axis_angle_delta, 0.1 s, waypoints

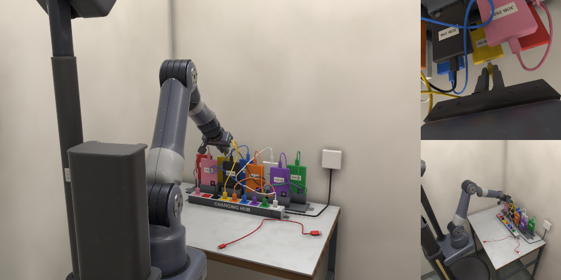R 699 -23 192, 73 -13 -67, 18 98 1, 12. Base. Camera -804 -391 590, 94 27 -22, 27 -96 -1

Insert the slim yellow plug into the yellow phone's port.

position: 0.0 0.0 -0.4; rotation: -0.17 -0.98 -0.08 0.4; gripper: 0.0
base: 0.0 0.1 0.0
